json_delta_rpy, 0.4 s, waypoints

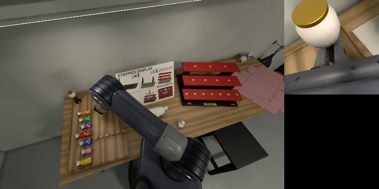R 481 460 68, 82 7 -56, 8 -100 0, 13. Base. Head 6 57. Camera 10 163 825, 54 6 -84, 10 -99 0

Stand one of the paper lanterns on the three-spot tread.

{"arm": {"position": {"x": -48.9, "y": -35.5, "z": 127.4}, "rotation": {"roll": 2.8, "pitch": 3.2, "yaw": 3.2}, "grip": 0.00}}
